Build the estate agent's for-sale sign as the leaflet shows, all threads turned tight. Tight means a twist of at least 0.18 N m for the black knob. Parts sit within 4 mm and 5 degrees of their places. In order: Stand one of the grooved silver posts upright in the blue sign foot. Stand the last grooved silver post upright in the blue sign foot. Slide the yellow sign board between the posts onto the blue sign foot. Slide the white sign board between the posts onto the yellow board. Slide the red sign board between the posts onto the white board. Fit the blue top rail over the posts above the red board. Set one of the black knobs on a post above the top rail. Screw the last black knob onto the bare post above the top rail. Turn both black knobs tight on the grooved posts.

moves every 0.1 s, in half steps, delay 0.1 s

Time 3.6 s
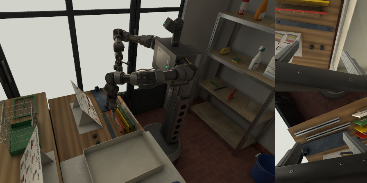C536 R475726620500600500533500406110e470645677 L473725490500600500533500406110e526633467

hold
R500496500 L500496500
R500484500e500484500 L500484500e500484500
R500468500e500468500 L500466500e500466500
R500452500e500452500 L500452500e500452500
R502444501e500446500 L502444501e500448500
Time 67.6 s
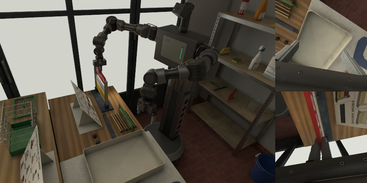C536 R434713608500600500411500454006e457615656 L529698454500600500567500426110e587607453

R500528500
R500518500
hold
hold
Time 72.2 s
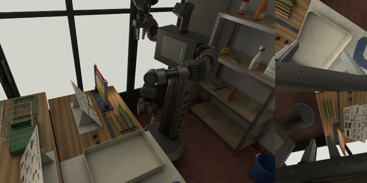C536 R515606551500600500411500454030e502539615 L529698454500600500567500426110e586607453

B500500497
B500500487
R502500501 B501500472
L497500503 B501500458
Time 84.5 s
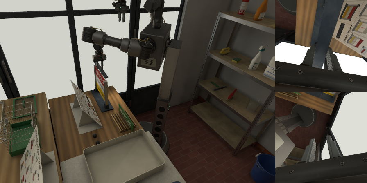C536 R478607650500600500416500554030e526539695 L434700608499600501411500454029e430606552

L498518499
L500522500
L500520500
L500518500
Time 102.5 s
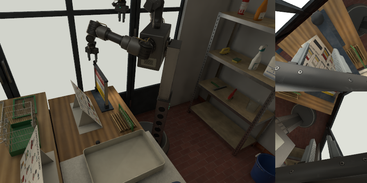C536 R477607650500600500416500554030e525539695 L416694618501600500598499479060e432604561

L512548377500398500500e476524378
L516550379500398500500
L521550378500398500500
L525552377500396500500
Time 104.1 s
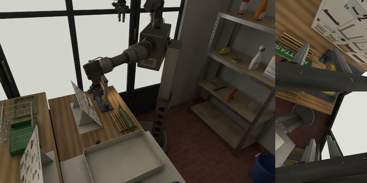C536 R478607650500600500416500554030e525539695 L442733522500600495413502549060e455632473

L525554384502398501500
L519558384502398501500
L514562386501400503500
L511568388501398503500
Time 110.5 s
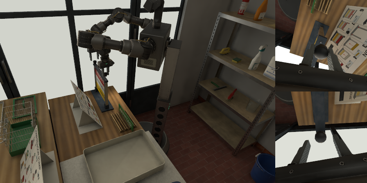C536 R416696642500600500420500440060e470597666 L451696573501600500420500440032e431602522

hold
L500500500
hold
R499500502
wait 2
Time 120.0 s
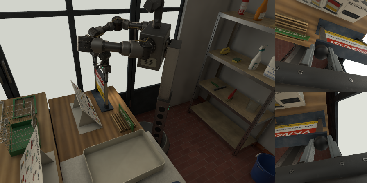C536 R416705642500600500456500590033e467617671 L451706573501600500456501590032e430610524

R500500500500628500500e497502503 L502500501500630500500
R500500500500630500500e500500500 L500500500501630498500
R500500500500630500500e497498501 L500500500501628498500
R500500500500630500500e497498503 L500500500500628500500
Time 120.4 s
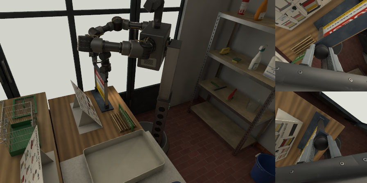C536 R416705642500600500542500591033e467617671 L452706573500600499543500590032e430610524

R500500500500628500500e500500500 L500500500500630500500
R500500500500628500500e497500503 L500500500501630498500
R500500500500630500500e500500500 L500500500501630498500
R500500500500628500500e500500500 L500500500501628498500
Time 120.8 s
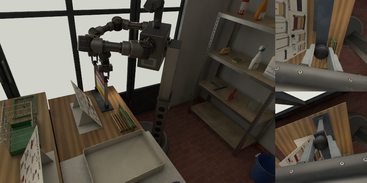C536 R417705642500600500599500514033e467617670 L451706573500600499599500512032e430610524

R500500500500628500500e500500500 L502500501501628498500
R500500500500628500500e499500502 L502500501501628498500
R500500500500630500500e499500502 L502500501501630498500
R502500501500630500500e499498504 L500500500501628498500
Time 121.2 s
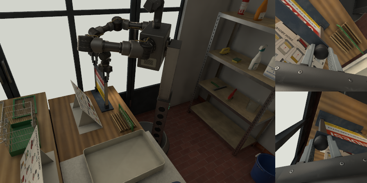C536 R416705642500600500580500440033e467617670 L451706573500600500580500439032e430610524

R500500500500628500500e499502502 L500500500501628498500
R500500500500604500500 L500500500500604500500
R502500501500554500500 L503500499500554500500
hold
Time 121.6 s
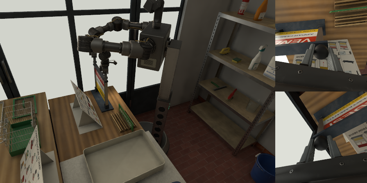C536 R417705642500600500505500400033e467618671 L451706573500600500504500400032e430610523

R500500500500502500500 L500500500498502499500
R500500500
hold
R500500500500500500511 L500500500500500500511
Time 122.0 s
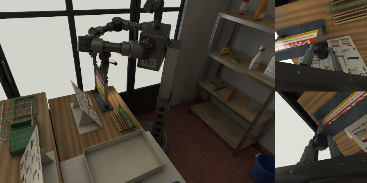C536 R416705642500600500502500400033e467618671 L451706573500600500501500400032e430610523

hold
hold
hold
R502500501500492500500e500490500 L500500500498492499500
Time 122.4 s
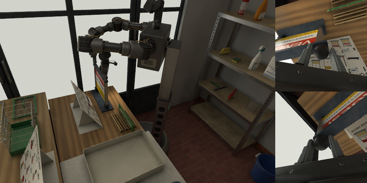C536 R416705642500600500501500400044e467618671 L451706573501600500501500400043e430610523

R502500501500450500500 L500500500498450499500
R500498500500404500500 L502500501499406502500
R500500500500378500500 L502500501499378502500
R500498500499372502500 L500498500500372500500e502498501
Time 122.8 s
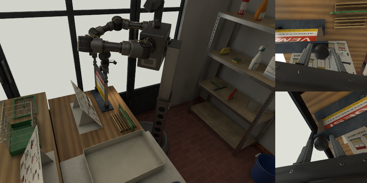C536 R417706642500600500533500406044e467615670 L451706573501600499532499405043e430611524

R500500500499370502500 L500498500500370500500
R500498500500370500500 L500498500499370502500
R500498500500372500500e500488494 L502500501499370502500e500498500
R500498500500370500500e500498500 L500500500500370500500
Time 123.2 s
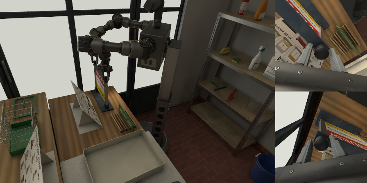C536 R416705642500600500597500476044e468610668 L451706573500600499597500475043e430611524

R502500501500370500500e500502506 L500500500500370500500
R500500500500372500500e499502502 L500500500500372500500
R500502500500372500500e499504502 L502500501499370502500
R500500500499372502500e500502500 L500500500497372501500
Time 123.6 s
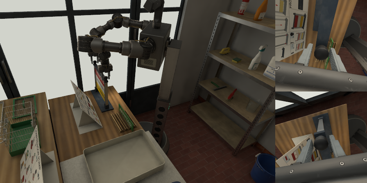C536 R417705642500600500586500552044e468610669 L451706573501600500586499551043e430610523

R502500501499372502500e501496498 L500500500498372499500
R500498500500370500500e500498500 L500500500500370500500
R500500500500370500500e500500500 L502498501499370502500
R501500498500372500500e500500500 L500498500499372502500
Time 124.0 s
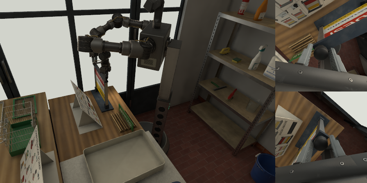C536 R417705642500600500514500599044e468610669 L451706573501600499514500599043e430611523

R501500503500372500500e500500500 L500500500500372500500
R500500500499372502500e500502500 L500500500500372500500
R500500500499372502500e501498504 L502500501500372500500
R500500500500370500500e500498500 L502500501498370499500
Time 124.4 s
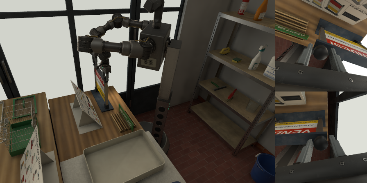C536 R417705642500600500432500574044e468610669 L451706573501600500433501574043e430611523

R499498502500370500500e500500500 L500500500498370499500
R500500500500370500500e500500500 L500500500499370502500
R500500500500372500500 L500500500499372502500
R501500498500380500483 L500498500500380500483
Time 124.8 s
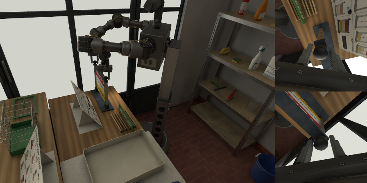C536 R416705642500600500400500493044e468610669 L451706573500600499400500493043e430611523

R503498499500422500500 L500500500500422500500
R502498501500468500500 L501500498500468500500
L502500501500494500500
R499500502
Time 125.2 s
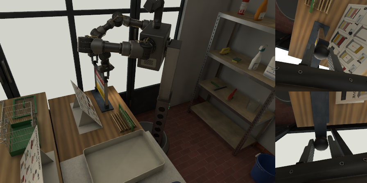C536 R417705642500600500420500440033e468607667 L451706573500600500419500441032e430611523

R500500500500500500500
R500500500500508500493 L500500500500508500493
R501500498500550500504 L501500498500550500504e500496500
R500500500500596500500 L501500498501596498500
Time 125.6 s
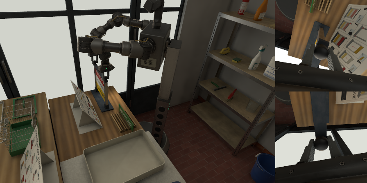C536 R417705642500600500419500441032e468607667 L451706573500600500419500442032e430611523

R500500500500622500500 L500500500501622498500
R499500502500628500500 L500500500500628500500e501496504
R500500500500630500500 L502500501500630500500
R502500501500628500500 L502500501500628500500
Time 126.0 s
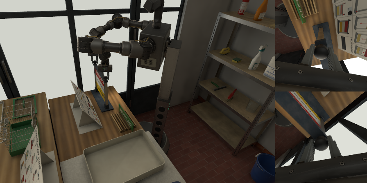C536 R416705642500600500403500522033e467613670 L451706573500600500403500523032e430611523

R502500501500628500500 L502500501501628498500
R500500500500628500500e501516504 L500500500501630498500e500494500
R500500500500628500500e500504500 L500500500501630498500
R500500500500630500500e501498498 L500500500500630500500
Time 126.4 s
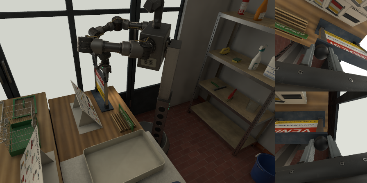C536 R416705642500600500456500590033e467617671 L451706573501600500457500590032e430610523

R500500500500630500500e500500500 L500500500500628500500
R500500500500630500500e500500500 L500500500500630500500
R500500500500628500500e497500503 L500500500500630500500
R500500500500630500500e497500503 L500500500500630500500
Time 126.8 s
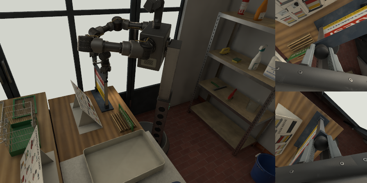C536 R416705642500600500542500591033e467617671 L451706573501600500543500590032e430610524

R502500501500628500500e499504504 L500500500500628500500
R500500500500630500500e497502501 L500500500500630500500
R500500500500630500500e497498501 L500500500500630500500
R500500500500630500500e497496501 L500500500500630500500
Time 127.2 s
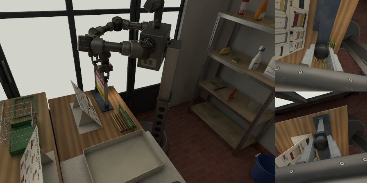C536 R417705642500600500597500525033e467617671 L451706573501600499597500524032e430610524

R500500500500630500500e497498501 L500500500500630500500
R500500500500630500500e497502501 L500500500501630498500
R500500500500628500500e497502503 L500500500501628498500
R500500500500630500500e497500503 L500500500501630498500
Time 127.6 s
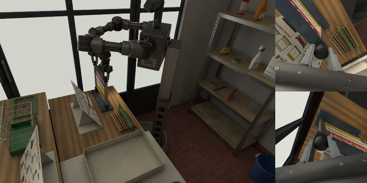C536 R417705642500600500580500441033e467617671 L451706573500600499580499440032e430610524

R500500500500630500500e497498503 L503500499501630498500
R500500500500620500500 L503500499500620500500
R500500500500580500500 L500500500500580500500
L500500500
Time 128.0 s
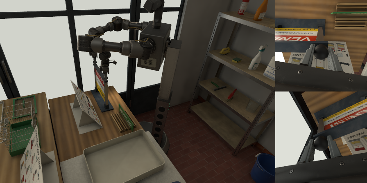C536 R417706642500600500517500401033e467618671 L452706573500600500516500401032e430610524

hold
hold
R500500500500500500511 L500500500500500500511
hold
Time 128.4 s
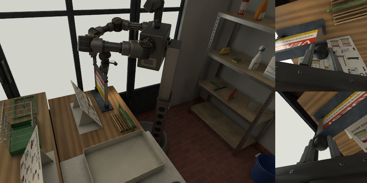C536 R417706642500600500502500400033e467619671 L451706573500600500501500400032e430610524

hold
hold
hold
hold
R500498500500474500500e498486499 L502498501500474500500
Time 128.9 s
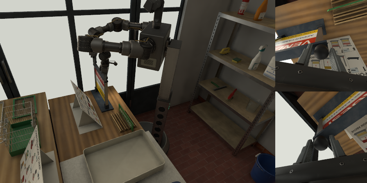C536 R416706642500600500502500400044e467619671 L451706573500600500501500400043e430610524

R500500500500426500500 L500498500500426500500
R500498500499388502500 L500500500500388500500
R503500499500374500500 L501500498498374499500
R500498500500372500500e503466492 L502500501500372500500e499496502
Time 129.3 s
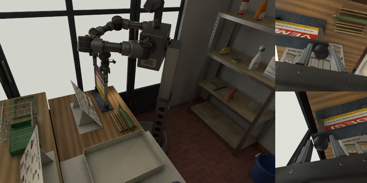C536 R416705642500600500553500415044e467615670 L451706573501600500552499415043e430611523

R500500500500372500500 L501500503499372502500
R502500501500372500500e501484496 L500500500499372502500
R502500501500372500500e500498500 L500500500500370500500
R500500500500372500500e500498500 L500498500500372500500
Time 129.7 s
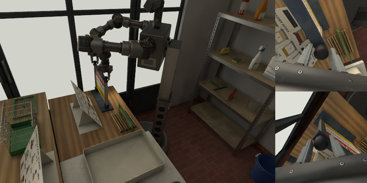C536 R417706642500600500599500488044e468610669 L452706573500600499599500487043e430610524

R498500499500372500500e500498500 L500500500500372500500
R500500500500370500500e500500500 L500500500498370499500
R500498500500370500500e500500506 L500500500497370501500
R500498500499372502500e501498504 L502498501499372502500
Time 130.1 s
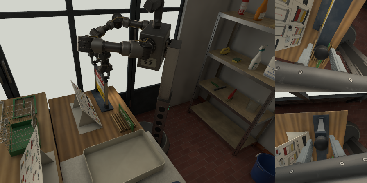C536 R417705642500600500572500569044e468610668 L451706573501600500573500569043e430611523

R502502501500372500500e500500500 L502500501499372502500
R499500502500370500500e500500500 L500500500500370500500
R500500500500370500500e500500500 L500500500500370500500
R500500500500370500500e500500500 L500500500500370500500
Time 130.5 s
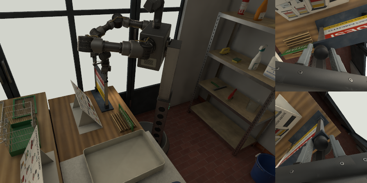C536 R417706642500600500481500598044e468610669 L451706573501600500481500598043e430611523

R500500500500372500500e499504502 L500498500499372502500
R500498500500370500500e499502502 L500498500498370499500
R502500501500372500500e500498500 L502500501498372499500
R502500501500370500500e501494498 L502500501500370500500
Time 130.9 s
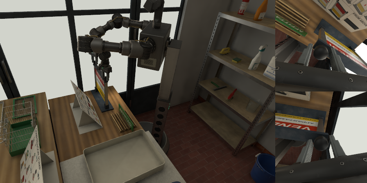C536 R416705642500600500417500556044e467610669 L451706573501600499418501557043e430610524

R500500500500372500500e500500500 L500500500499372502500
R499498497500372500500e500498500 L500500500499372502500
R501500498500372500500 L500500500500372500500
R502500501500398500483 L502500501500398500483
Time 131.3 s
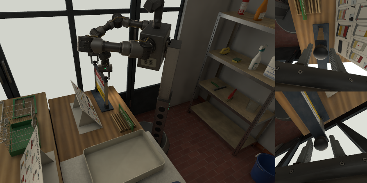C536 R416706642500600500408500461044e468609668 L451706573500600500408500462043e430611524

R501500503500444500500 L500500500500444500500
hold
R500500500
hold
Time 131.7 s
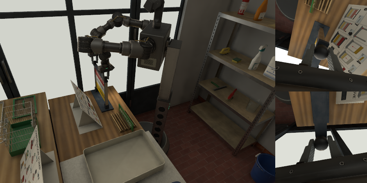C536 R417706642500600500420500439033e468607667 L451706573500600500420500440032e430611523

hold
R500500500500526500493 L500500500500526500493
R500500500500574500504 L500500500500574500504
R500500500498612499500 L500500500500612500500e501496504
R500500500498626499500 L500500500500626500500
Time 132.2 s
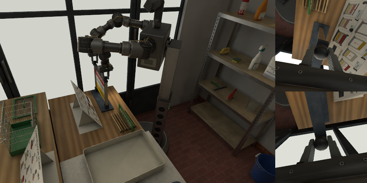C536 R417706642500600500405500468032e468610669 L451706573500600500405500469032e430611523

R500500500500628500500 L502500501500628500500
R500500500500630500500 L502500501501628498500
R500500500500630500500 L500500500501630498500e500494500
R502500501500628500500e500518506 L501500498501630498500
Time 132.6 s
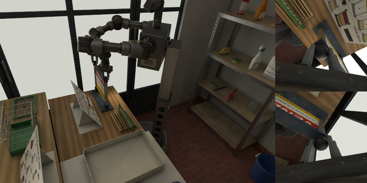C536 R416706642500600500410500543033e467615670 L451706573500600500410500544032e430611523

R502500501500628500500e502504501 L503500499500630500500
R500500500500628500500e501500498 L502500501500628500500
R500500500500630500500e501498498 L500500500500630500500
R500500500500630500500e503504499 L500500500500630500500
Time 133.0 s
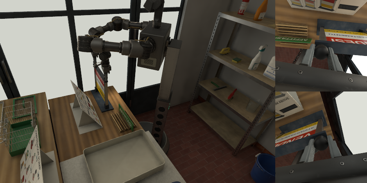C536 R417706642500600500487500599033e467617671 L452706573500600500488500599032e430610524

R500500500500630500500e500498500 L498500499500630500500
R500500500500630500500e497500501 L500500500500630500500
R500500500500630500500e498500499 L500500500500630500500
R500500500498630499500e502502501 L500500500500630500500
